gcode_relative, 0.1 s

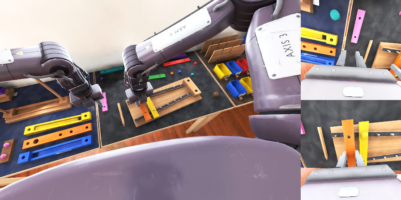R 406 -20 837, 0 0 -100, 23 -97 0, 27. L 415 190 862, 0 0 -100, 23 -97 0, 30. Base. Camera 121 -11 1364, 48 -9 -87, -19 -98 0

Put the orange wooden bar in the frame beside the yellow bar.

T1 G91 G1 X0.0 Y0.0 Z0.0 A0.0 B0.0 C0.0 S0.4
